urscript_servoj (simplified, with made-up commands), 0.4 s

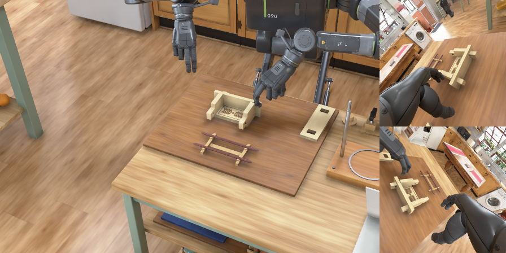R joints 96 71 -63 130 80 -80 39, 437 -240 184, 0 0 -100, 94 34 0, 72, tips 15 3 124, 24 90 125, 6 90 126, -10 40 66, -21 39 60. L joints 100 39 -88 122 65 -63 46, 453 30 95, 0 -2 -100, -73 69 -2, 76, tips 15 -1 124, 24 -92 125, 6 -92 125, -10 -41 66, -22 -40 59. Torso joints 170. Base. Camera 1876 313 1251, -70 -28 -66, -32 95 -6
right: servoj([1.6832, 1.2380, -1.1020, 2.2626, 1.4046, -1.3952, 0.6834])
right: rq_move(64)
right: set_thumb([0.015, 0.003, 0.124])
right: set_index([0.024, 0.090, 0.125])
right: set_middle([0.006, 0.090, 0.126])
right: set_ring([-0.010, 0.040, 0.066])
right: set_little([-0.021, 0.039, 0.060])
left: servoj([1.7498, 0.6865, -1.5351, 2.1323, 1.1422, -1.0929, 0.7987])
left: rq_move(52)
left: set_thumb([0.015, -0.001, 0.124])
left: set_index([0.024, -0.092, 0.125])
left: set_middle([0.006, -0.092, 0.125])
left: set_ring([-0.010, -0.041, 0.066])
left: set_little([-0.022, -0.040, 0.059])
set_torso([0.170])
set_base([0.000, 0.000, 0.0000])

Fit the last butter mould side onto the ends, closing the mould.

right: rq_move(63)
right: set_middle([0.006, 0.091, 0.126])
left: servoj([1.7278, 0.8460, -1.5131, 2.0549, 1.4814, -0.9587, 0.1618])
left: set_index([0.023, -0.092, 0.125])
left: set_middle([0.006, -0.093, 0.125])
left: set_little([-0.021, -0.040, 0.059])
set_base([0.000, 0.000, -0.0001])
